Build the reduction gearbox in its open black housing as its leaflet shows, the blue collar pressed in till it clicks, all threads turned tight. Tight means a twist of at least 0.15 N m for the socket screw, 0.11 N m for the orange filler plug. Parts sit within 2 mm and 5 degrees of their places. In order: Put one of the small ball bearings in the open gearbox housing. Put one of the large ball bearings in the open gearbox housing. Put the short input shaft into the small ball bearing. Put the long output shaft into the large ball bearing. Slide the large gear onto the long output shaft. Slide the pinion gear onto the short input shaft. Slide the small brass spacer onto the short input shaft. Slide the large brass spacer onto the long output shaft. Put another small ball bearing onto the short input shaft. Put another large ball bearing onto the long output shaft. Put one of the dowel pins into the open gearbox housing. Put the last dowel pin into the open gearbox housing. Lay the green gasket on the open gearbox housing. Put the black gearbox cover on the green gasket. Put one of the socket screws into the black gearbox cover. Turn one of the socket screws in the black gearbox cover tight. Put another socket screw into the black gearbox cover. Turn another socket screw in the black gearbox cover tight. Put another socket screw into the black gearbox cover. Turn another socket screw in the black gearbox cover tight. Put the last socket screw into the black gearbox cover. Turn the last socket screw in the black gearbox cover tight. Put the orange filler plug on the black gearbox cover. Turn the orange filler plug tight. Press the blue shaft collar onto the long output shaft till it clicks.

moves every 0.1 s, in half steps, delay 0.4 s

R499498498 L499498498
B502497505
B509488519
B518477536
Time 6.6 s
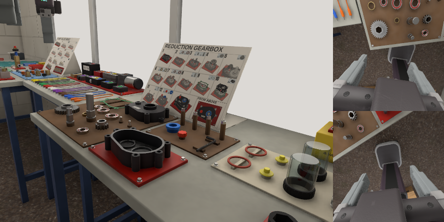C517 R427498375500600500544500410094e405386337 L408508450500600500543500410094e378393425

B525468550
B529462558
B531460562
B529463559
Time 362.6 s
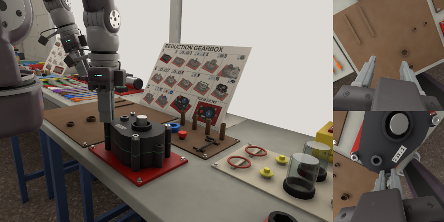C517 R468552389500600499475499403012e456429368 L433534460529595504512500401057e390424424

R500498497502606499500
R499498498502606499500
R499498498499596498500
R499498498499560498500
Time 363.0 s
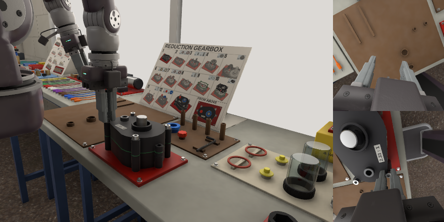C517 R468552389500600499413499450012e456429367 L433534460529595504512500401057e390424424

hold
hold
hold
R500500500501502502510
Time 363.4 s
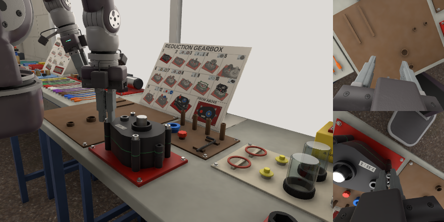C517 R468552389500600499402500520011e456429367 L433534460529595504512500401057e390424424

hold
hold
hold
hold
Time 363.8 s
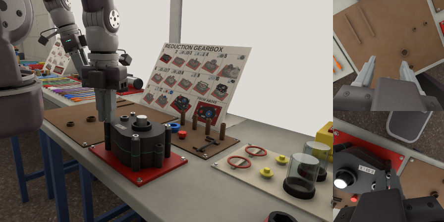C517 R468552389500600499403501524011e456429367 L433534460529595504512500401057e390424424

R499498498
hold
hold
hold
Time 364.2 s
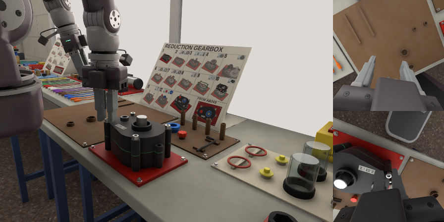C517 R468552389500600499403500525021e456429367 L433534460529595504512500401057e390424424

R499486498500496500500
R503472500500488500500
R518466504499468498500
R535470512499446498519
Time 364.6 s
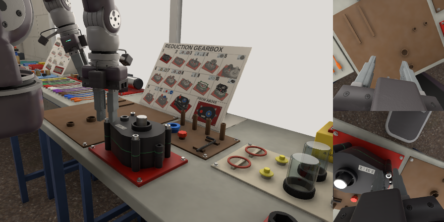C517 R468552389500600499403500525021e456429367 L433534460529595504512500401057e390424424

R548482520500436500500
R556496524498434501500
R559504524498432501500
R558506523500432500500
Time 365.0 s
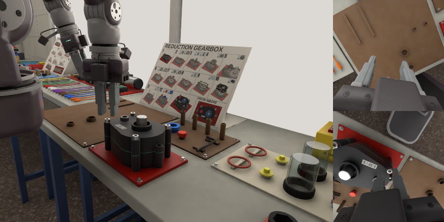C517 R471546390500600499400501507021e456426363 L433534460530595504512500401057e390424424

R555508522502434499500
R556508524502434499500
R556506524500434500500
R558506523500432500500
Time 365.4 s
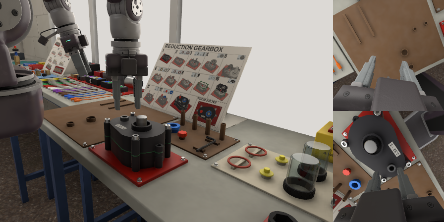C517 R483546396499600498410499457040e463429367 L433534460529595504512500401057e390424424

R558506523500432500500
R555508522502432499500
R555510522502432499500
R555514522500434500500
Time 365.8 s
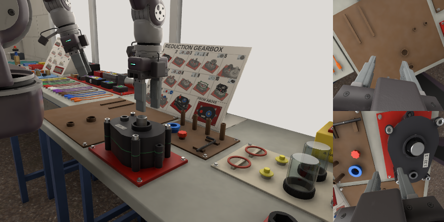C517 R496548401499600499442499418040e471434372 L433534460530595504512500401057e390424424

R549524521500434500500
R542530517502436499500
R527532510502448499500
R511528505502464499500
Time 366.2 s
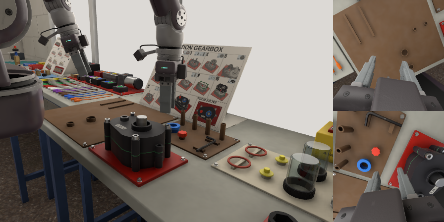C517 R508550407499600499490499400040e479440376 L433534460530595504512500401057e390424424

R503514500502482499500
R499502498
hold
R499498498499500498500
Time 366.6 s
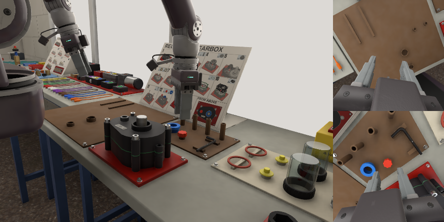C517 R516557410499600499533500406040e484447379 L433534460529595504512500401057e390424424

hold
hold
R497512500
R500526500
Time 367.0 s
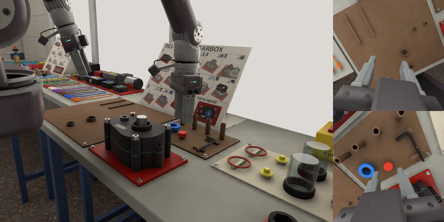C517 R517558410499600500538500407040e484447379 L433534460529595504512500401057e390424424

R500536500
R499542498501500502500
R499538498
R499526498
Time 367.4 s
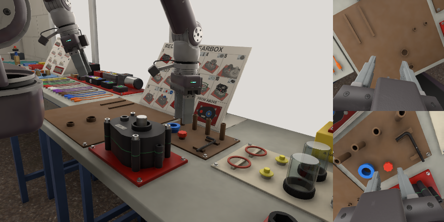C517 R517560410500600499538499407040e485449380 L433534460529595504512500401057e390424424

R499514498
hold
hold
R497498500502500499460
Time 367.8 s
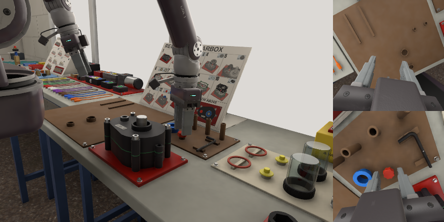C517 R517569410499600499538500407040e488455382 L433534460529595504512500401057e390424424

hold
R499498498
hold
hold
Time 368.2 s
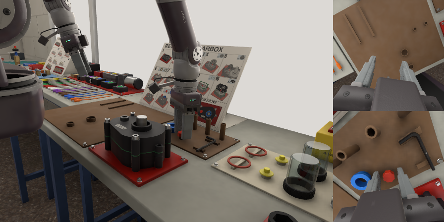C517 R517570410499600500538500407035e488455382 L433534460529595504512500401057e390424424

hold
R499488498
R499478498
R495466496
R488456494
R471448486
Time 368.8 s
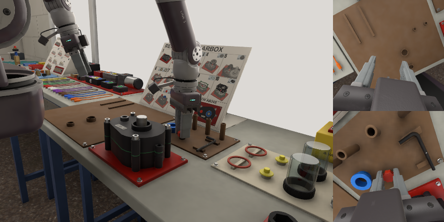C517 R517569410500600500538500407023e487455382 L433534460529595504512500401057e390424424

R454448481
R436450472
R423452464
R416454461
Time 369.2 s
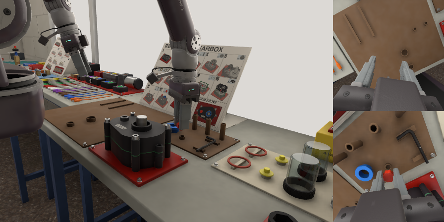C517 R514560409500600500538500407023e483447379 L433534460529596504512500401057e390424424

R415456463
R417460463
R424466466
R435480470
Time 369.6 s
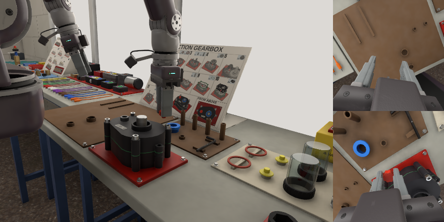C517 R498550402501600501538500407023e472434372 L433534460529596504512500401057e390424424

R447496474
R467512484
R487520495
R496516498
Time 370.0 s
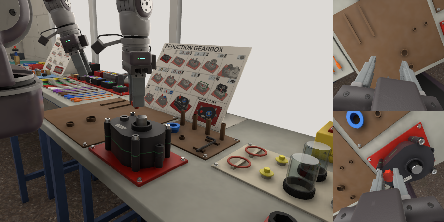C517 R482543395500600500538500407023e460426364 L433534460529595504512500401057e390424424

hold
hold
hold
hold
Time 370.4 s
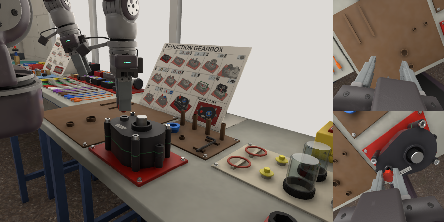C517 R478546393500600500538500407023e459427365 L433534460529595504512500401057e390424424

R499502498
R499506498
R500506500
R502504499500474500500
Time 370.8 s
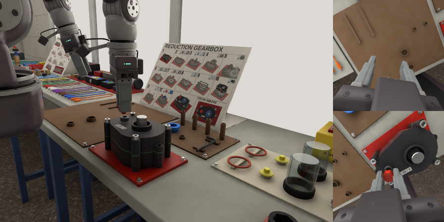C517 R478546393500600500538500407023e459427365 L433534460529595504512500401057e390424424

R500502497500428500500
R498502497500398500500
R498500497500388500500
R499500498500386500500
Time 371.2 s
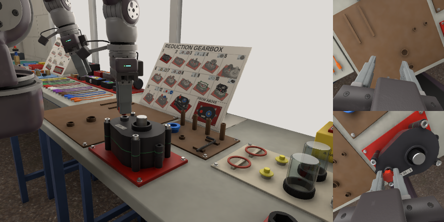C517 R478547393500600500545500411023e460428366 L433534460529595504512500401057e390424424

R499500498500386500500
R499500498500386500500
R500500497500386500500
R500500497500386500500
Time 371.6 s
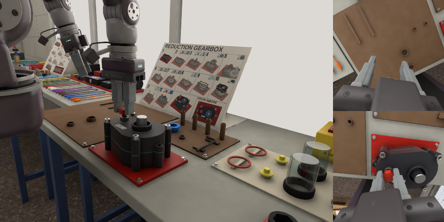C517 R478548393499600500596501472023e460428366 L433534460529595504512500401057e390424424

R500500500500386500500
R500500500500386500500
R500500500502386499500
R499500498502386499500
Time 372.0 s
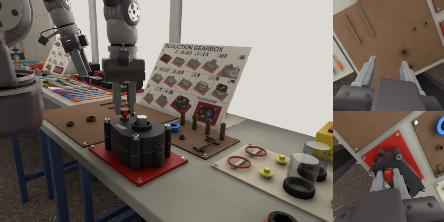C517 R478548393499600500583501556023e460428366 L433534460529595504512500401057e390424424

R499502498500386500500
R500502500500384500500
R500500500500384500500
R500498500500412500500
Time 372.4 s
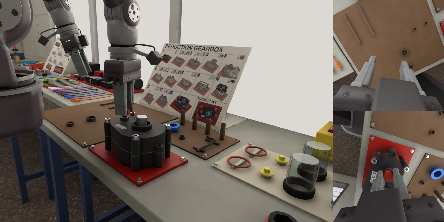C517 R478548393500600500511500599023e460428366 L433534460529595504512500401057e390424424

R499498498500454500500
hold
R499498498500496500500
R499498498500496500500
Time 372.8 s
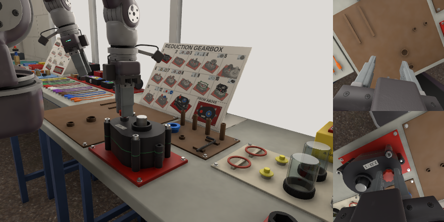C517 R478549393500600499437501578026e461429367 L433534460529595504512500401057e390424424

hold
R499498498500496500500
hold
R499498498500524500500
R499498498500570500500
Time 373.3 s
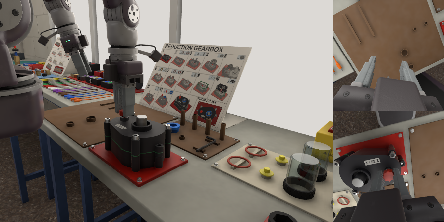C517 R478549393500600499433500574025e461429367 L433534460529595504512500401057e390424424

R499498498502604499500
R499498498502616499500
R497498500500618500500
R497498500500616500500
R498498501502616499500
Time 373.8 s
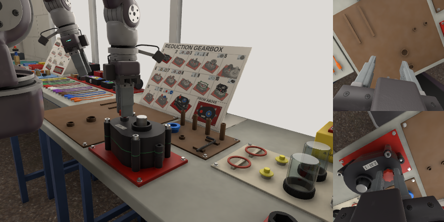C517 R478549393500600500472500596025e461429367 L433534460529595504512500401057e390424424

R498498501502616499500
R498498501502616499500
R498498501500618497500
R498498501500618497500
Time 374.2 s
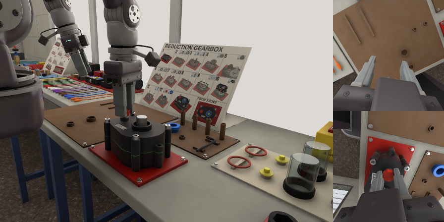C517 R478549393500600499558501581025e461429367 L433534460529595504512500401057e390424424

R500498503502616499500
R501498502502618499500
R501498502500616497500
R501498502500616497500
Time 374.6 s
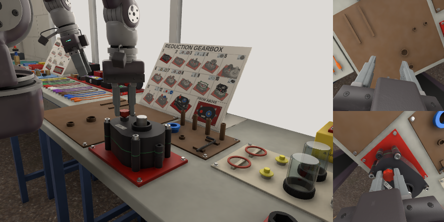C517 R478549392500600499600500506025e460429367 L433534460529595504512500401057e390424424

R501498502502616499500
R501498502500616497500
R503498500499616498500
R503498500500616500500
